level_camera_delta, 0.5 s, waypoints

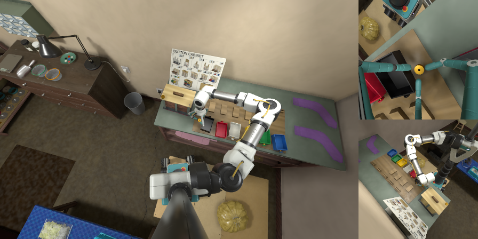R 163 1022 370, 10 98 -14, -21 16 96, 38, tips 0 -25 167, 22 13 168, -22 13 167. Base. Camera 1033, 0 94 35, 100 0 0

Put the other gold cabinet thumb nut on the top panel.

R500520501500500500501t500499500i500499500m500500500 B500500500
